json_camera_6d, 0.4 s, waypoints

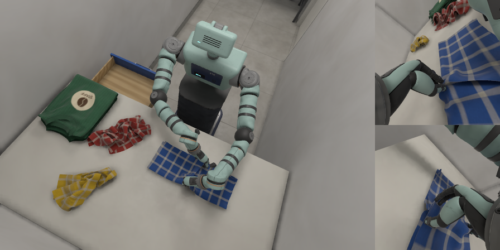R 68 189 1089, -10 44 89, 75 62 -23, 45, tips 13 11 105, 18 68 105, 3 68 105. L 4 285 1015, -11 44 89, 99 9 7, 0, tips 14 -29 105, 18 -41 105, 3 -39 105. Base. Camera 1898, 10 -44 -89
{"right": {"position": [0.068, 0.189, 1.089], "rotation": [0.651, -0.648, 0.396, 0.753, 0.618, -0.225], "gripper": 0.045, "thumb": [0.013, 0.011, 0.105], "index": [0.018, 0.068, 0.105], "middle": [0.003, 0.068, 0.105]}, "left": {"position": [0.004, 0.285, 1.015], "rotation": [0.046, -0.892, 0.450, 0.993, 0.088, 0.074], "gripper": 0.000, "thumb": [0.014, -0.029, 0.105], "index": [0.018, -0.041, 0.105], "middle": [0.003, -0.039, 0.105]}, "base": [0.000, 0.000, 0.000]}

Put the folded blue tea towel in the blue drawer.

{"right": {"position": [0.066, 0.197, 1.105], "rotation": [0.650, -0.648, 0.397, 0.753, 0.618, -0.225], "gripper": 0.044, "thumb": [0.013, 0.010, 0.104], "index": [0.018, 0.068, 0.105], "middle": [0.003, 0.068, 0.105]}, "left": {"position": [0.004, 0.285, 1.015], "rotation": [0.046, -0.892, 0.450, 0.993, 0.088, 0.073], "gripper": 0.000, "thumb": [0.019, -0.067, 0.083], "index": [0.015, -0.016, 0.090], "middle": [0.005, -0.026, 0.097]}, "base": [0.000, 0.000, 0.000]}
